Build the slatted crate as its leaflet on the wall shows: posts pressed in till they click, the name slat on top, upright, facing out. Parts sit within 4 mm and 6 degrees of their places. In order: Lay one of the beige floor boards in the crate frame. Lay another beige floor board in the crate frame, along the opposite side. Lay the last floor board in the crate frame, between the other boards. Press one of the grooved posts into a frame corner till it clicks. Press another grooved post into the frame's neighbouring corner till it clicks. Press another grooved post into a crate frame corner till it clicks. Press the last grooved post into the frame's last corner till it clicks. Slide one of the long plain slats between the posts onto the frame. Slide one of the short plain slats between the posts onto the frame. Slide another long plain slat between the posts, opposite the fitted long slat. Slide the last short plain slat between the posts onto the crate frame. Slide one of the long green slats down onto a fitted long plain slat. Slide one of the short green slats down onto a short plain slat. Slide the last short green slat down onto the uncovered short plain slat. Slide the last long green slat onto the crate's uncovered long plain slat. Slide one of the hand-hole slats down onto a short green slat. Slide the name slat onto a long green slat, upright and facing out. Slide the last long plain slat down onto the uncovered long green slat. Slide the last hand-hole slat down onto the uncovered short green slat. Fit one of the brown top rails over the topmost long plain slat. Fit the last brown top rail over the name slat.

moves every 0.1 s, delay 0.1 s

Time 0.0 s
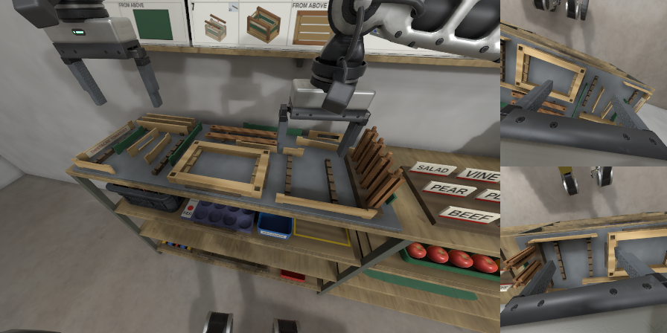C544 R529554316500600500400500508110e595509287 L438536333500600500400500507110e394493277

hold
B500500503
B500500509
B500500518
B500500528
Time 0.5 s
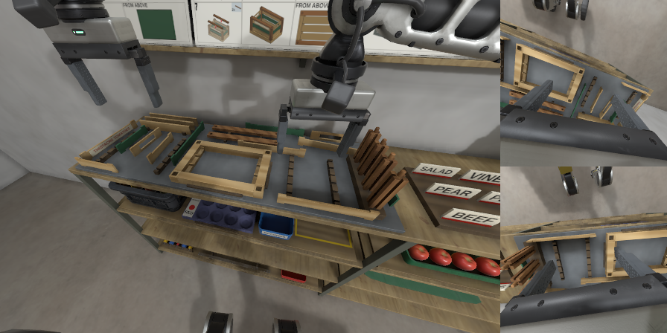C544 R529554316500600500400500508110e595509286 L438536333500600500400500507110e394493277

R499500500 L499500500 B500500536
B500500544
L499500499 B500500552
B500500559
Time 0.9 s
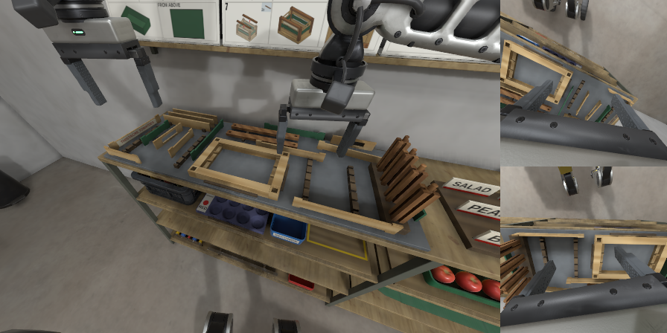C544 R529554316500600500400500508110e596509285 L437536333500600500400500507110e395493279

R499500500 B500500564
B500500569
B500500573
L499500500 B500500576
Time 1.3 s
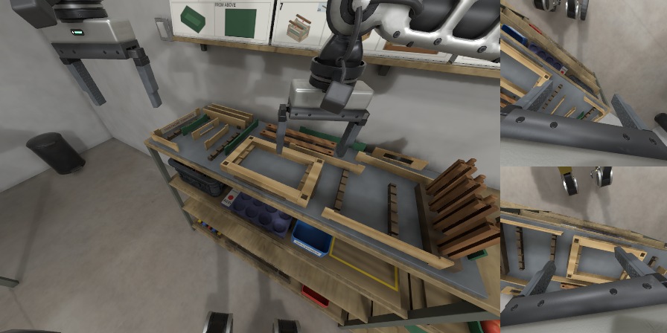C544 R529554316500600500400500508110e596509284 L437536332500600500400500507110e395493279

B500500578
B500500579
B500500579
B500500578
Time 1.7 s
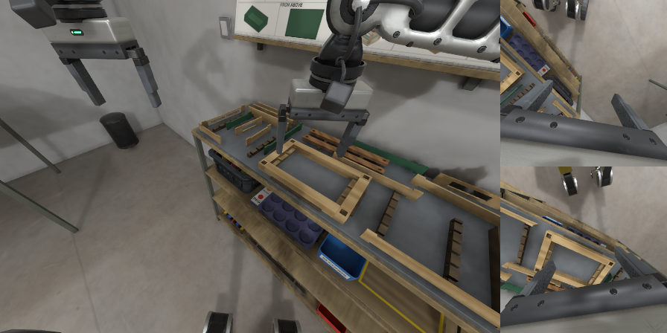C544 R529554316500600500400500508110e597509284 L437537333500600500400500507110e395493280

B500500576
B500500572
B500500568
B500500563
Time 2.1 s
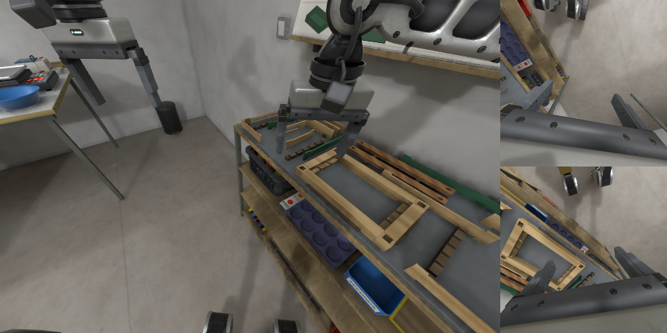C544 R529554316500600500400500508110e596509285 L437537333500600500400500507110e395493279

B500500557
L501500500 B500500550
B500500542
R501500500 B500500534
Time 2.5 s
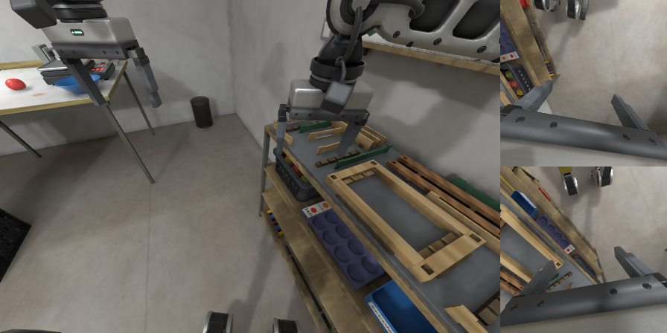C544 R529554316500600500400500508110e596509286 L437537333500600500400500507110e394493278

B500500525
B500500516
R501500500 L501500501 B500500507
B505500501
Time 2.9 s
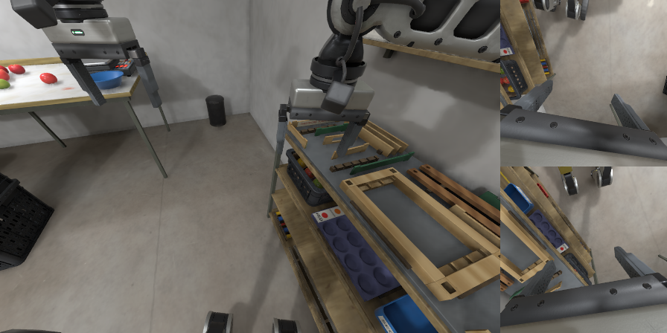C544 R529554316500600500400500508110e595509287 L437537333500600500400500507110e394493277

B517500500
B531500500
B543500501
B552500501
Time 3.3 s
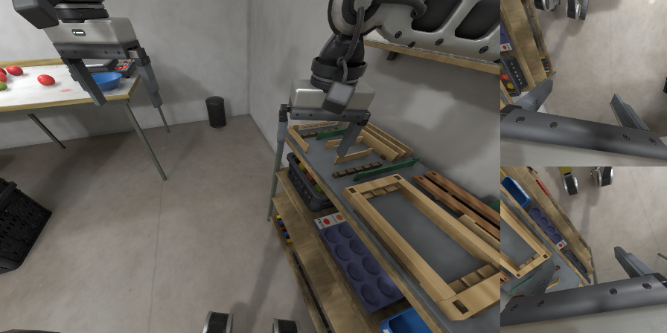C544 R530554316500600500400500508110e595509285 L438536333500600500400500507110e393493275

B557500501
B560500501
B559500501
B555500500
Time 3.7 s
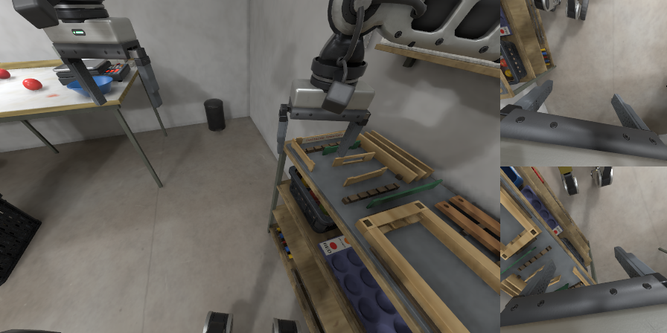C544 R529554316500600500400500508110e595509284 L438537333500600500400500507110e393493273

B547500500
B536500500
B524500500
B511500500
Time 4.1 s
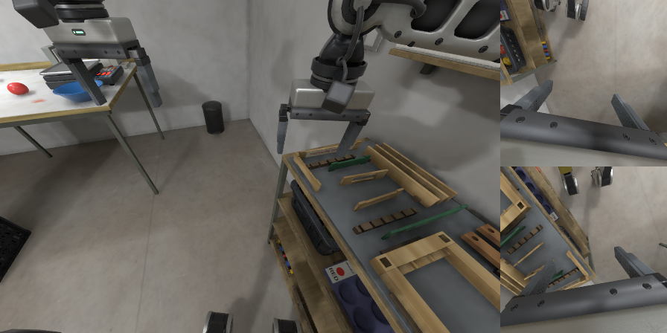C545 R529554316500600500400500508110e595509285 L438537333500600500400500507110e393493275

B501500498
B498500492
B499500484
L501500501 B501500476
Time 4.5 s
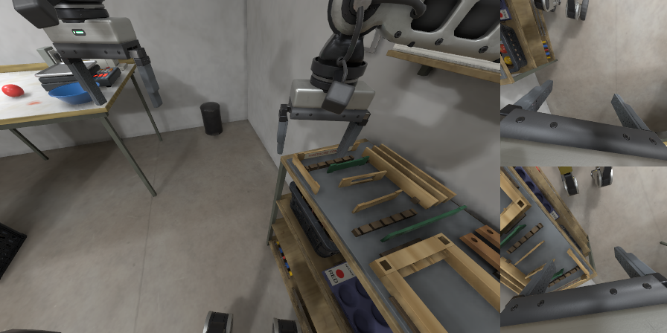C544 R529554316500600500400500508110e595509288 L438536333500600500400500508110e393493277

B501500469
R501500499 L501500500 B501500462
B500500456
B500500450
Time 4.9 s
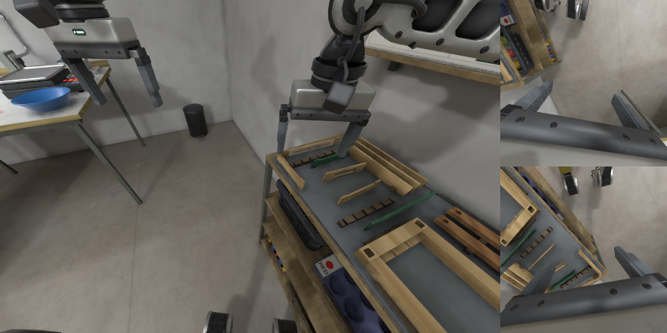C544 R530554316500600500400500508110e594509289 L438537333500600500400500507110e393493275

B500500445
L501500500 B500500440
B500500435
R501500500 B500500430
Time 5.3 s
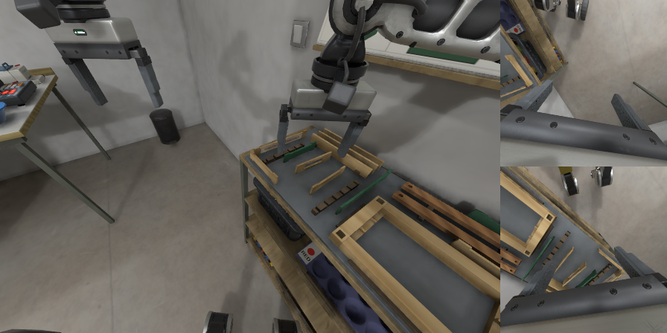C544 R530554316500600500400500508110e593509289 L438537333500600500400500507110e392493274

B500500426
B500500424
B500500422
B500500420
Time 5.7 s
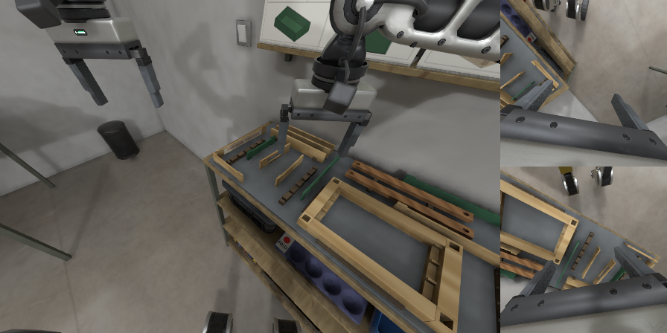C544 R530554316500600500400500508110e593509290 L438537333500600500400500507110e392493274

B500500418
B500500418
B500500419
B500500420
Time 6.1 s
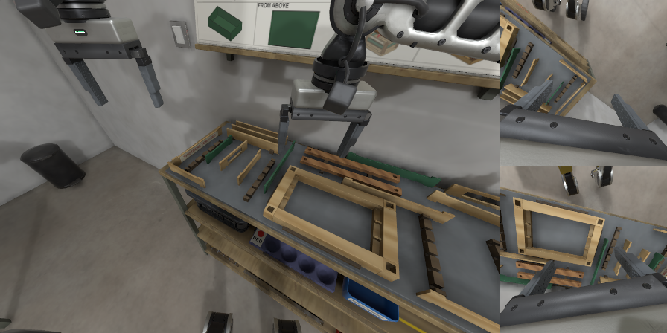C544 R530554316500600500400500508110e593509290 L438537333500600500400500507110e392493274

B500500421
B500500423
B500500426
B500500430
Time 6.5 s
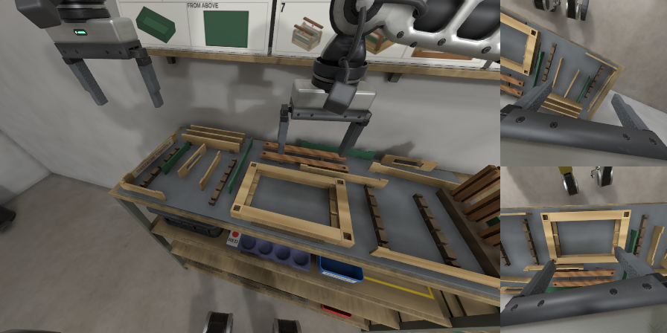C544 R530554316500600500400500508110e593509289 L438537333500600500400500507110e392493274

B500500434
B500500439
B500500444
B500500449
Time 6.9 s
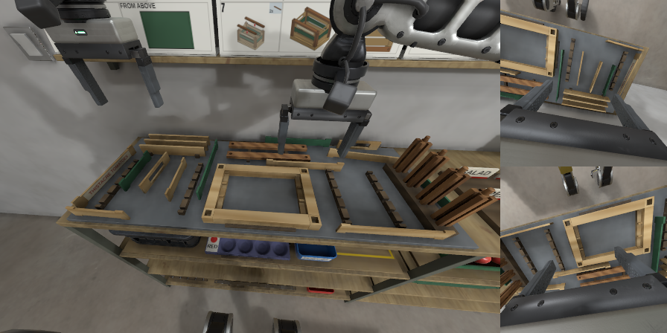C544 R530554316500600500400500508110e594509289 L438537333500600500400500507110e393493275

B500500455
R499500500 B500500462
L499500500 B500500469
B500500475
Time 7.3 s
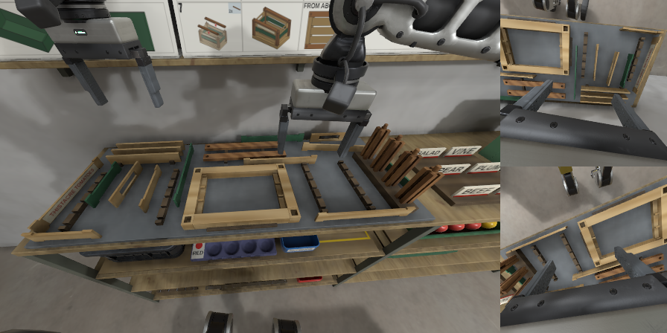C544 R530554316500600500400500508110e594509288 L438537333500600500400500507110e393493276

B500500482
R499500500 L499500499 B500500490
hold
L499500500
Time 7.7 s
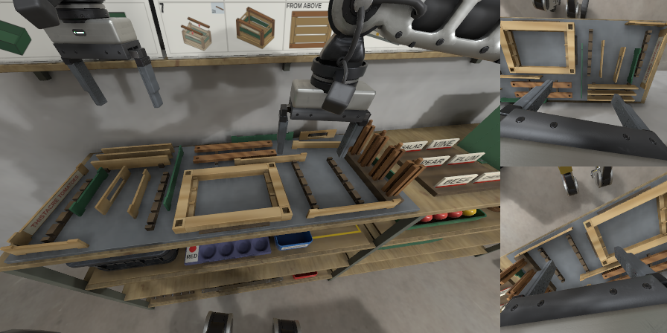C544 R529554316500600500400500508110e595509287 L438537333500600500400500507110e393493277

hold
hold
R496496500500501501496 L499500500499497500497
R490494499500503503489 L497501500499494500492
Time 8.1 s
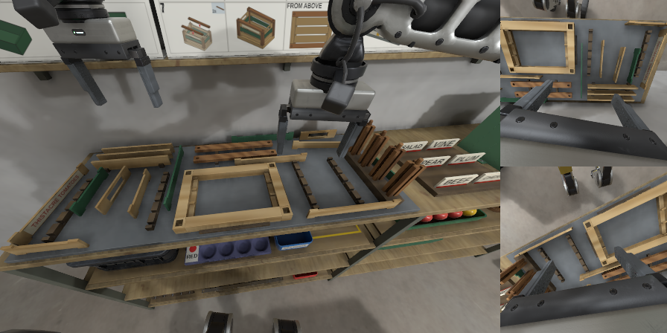C544 R529554316500600500400500508109e595509287 L438537333500600500400500507110e393493277

R478500498501506507500 L495506499498490500500
R467508497502509510490 L494511499496486499495
R458515497502511512500 L492516500496484499500
R452519497503512513490 L491519500496483499494
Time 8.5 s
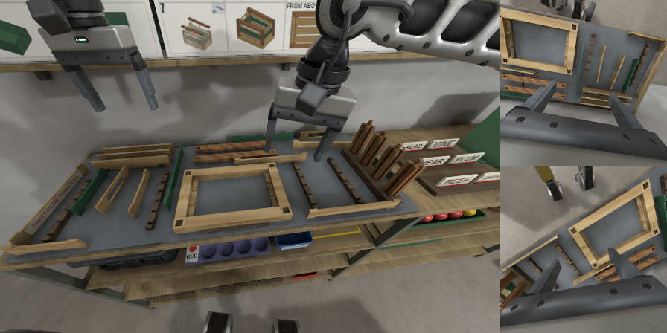C544 R518555315488599503403488519089e592510289 L435540333501600496401501489097e393494277

R449521497504512512500e482507512 L490520499496483498500
R450521497504512512491 L490521499496483497494
R450522498504511512500 L490523500496483497500
R451522498505511513492 L489524500497483497494
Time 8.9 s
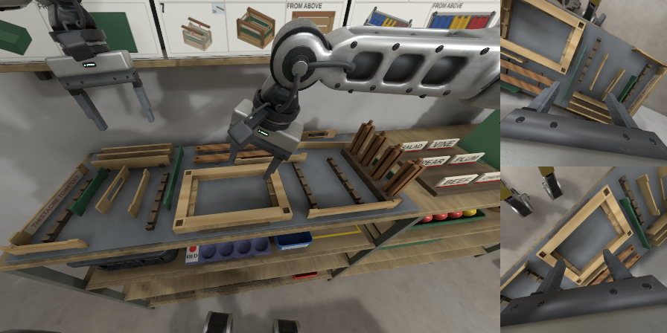C544 R496564313472595511411469535070e584513295 L431549332507599490407503463085e390499277

R454522499506512512500 L489524501497484497500
R459521500506511511496 L489524501497484496495e489520497
R471518502504507508500 L488525501497483496500e488521495
R483514503503504504500 L488525501497483496494e490518495
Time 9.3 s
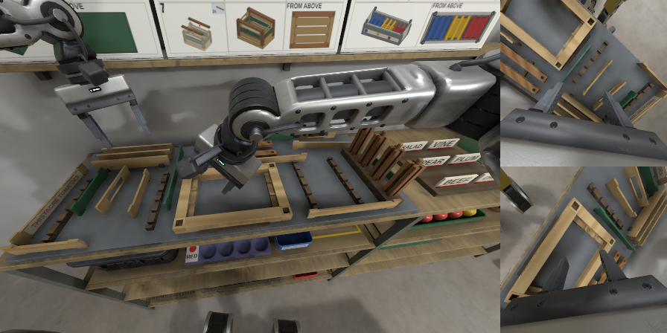C544 R477574313459588524424453545058e572519300 L426560333515598488420505441074e386506275

R493508502 L490524502497484495500e491519495
L489524503497484495494e491519494
L488524503498484495500e492515493
L489523504498484494494
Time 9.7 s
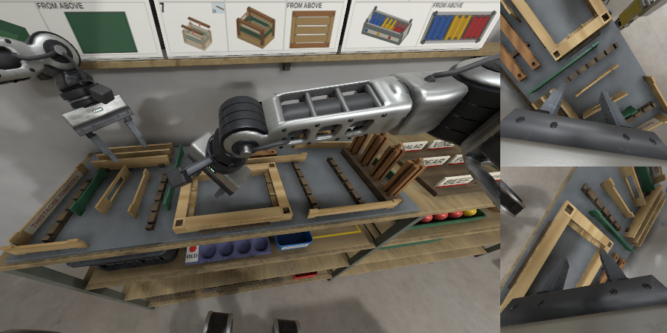C544 R474577314458587527427450546058e568521301 L421571333525596488438507422062e381514273

R500500500 L488522506498483494500
L488521507497483494494
L488519509497484494500
L488517512497484494494
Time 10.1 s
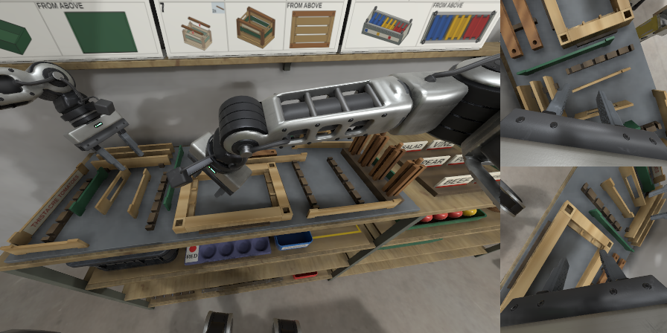C544 R474577314458587527427450546058e568521301 L416581336536593492461508408050e379519271

L488515515497484494500
L488513517497484495494
L488509519497484495500
L489505521497484495496
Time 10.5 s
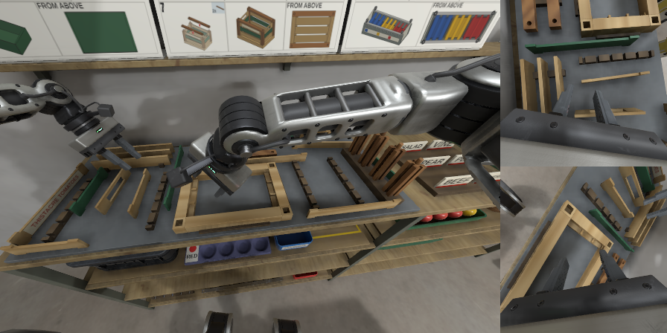C544 R474577314458587527427450546058e568521301 L410587343546589498485505401038e380522273

L490501521497484496500
L491498520497485497496
L494498515498488498500
L498500509499493499500
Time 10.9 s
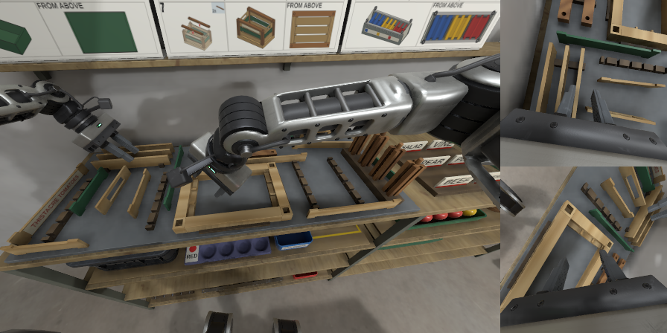C544 R474577314458587527427450546058e568521301 L406587352551586505509501400030e383524278

L499501504500497499500
hold
hold
hold
L503504501501500501500
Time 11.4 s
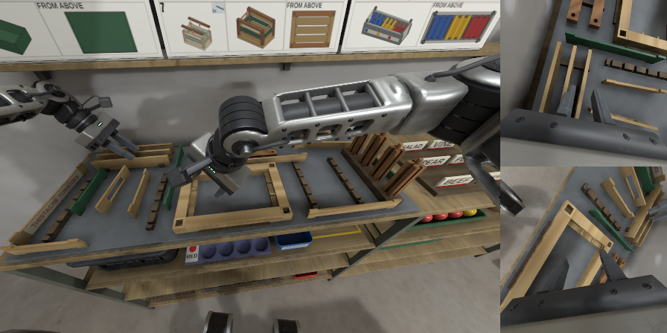C544 R474577314458587527427450546058e568521301 L405588353551585507513500401030e384525280

L506509502e501499500
L508513501501499500500e501500502
L509515501
L508514501
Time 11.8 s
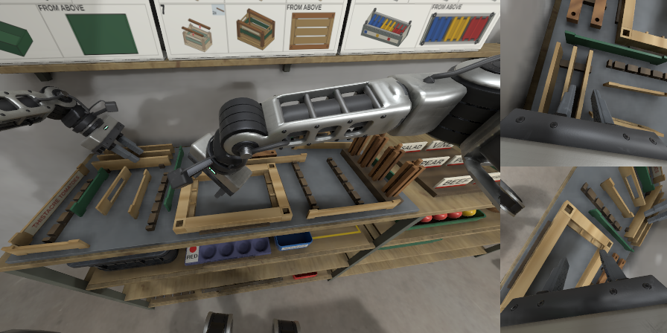C544 R474577314458587527427450546058e568522301 L408591354551586508514502401030e384525280

L507511501
L504506501
hold
hold
